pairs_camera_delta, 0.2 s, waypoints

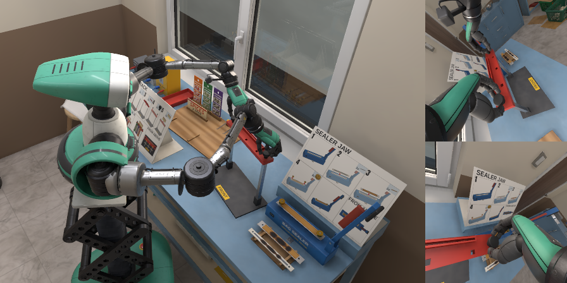R 212 43 1462, -5 75 66, 99 12 -6, 28, tips 15 25 125, 24 68 126, 6 67 126, -10 42 56, -22 42 51. L 94 -107 1625, -5 74 67, -56 -57 60, 28, tips 15 -26 124, 24 -70 126, 6 -67 125, -10 -43 56, -22 -42 51. Base. Camera 1317, 4 -75 -66

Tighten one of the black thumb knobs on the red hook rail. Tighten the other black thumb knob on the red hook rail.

R: position x=+0 y=+1 z=+0 rotation rx=+1.2 ry=-20.9 rz=-18.6 grip=+7 thumb thumb_x=+0 thumb_y=-4 thumb_z=+0 index index_x=+0 index_y=+3 index_z=+0 middle middle_x=+0 middle_y=+4 middle_z=+0 ring ring_x=+0 ring_y=-1 ring_z=+4 little little_x=+0 little_y=-1 little_z=+3 | L: position x=+0 y=+0 z=+0 rotation rx=+1.2 ry=-20.9 rz=-18.6 grip=+4 thumb thumb_x=+0 thumb_y=+2 thumb_z=+0 index index_x=+0 index_y=-1 index_z=+0 middle middle_x=+0 middle_y=-1 middle_z=+0 ring ring_x=+0 ring_y=+0 ring_z=+0 little little_x=+1 little_y=+1 little_z=+0 | base forward=+0 left=+0 turn_left=+0.0
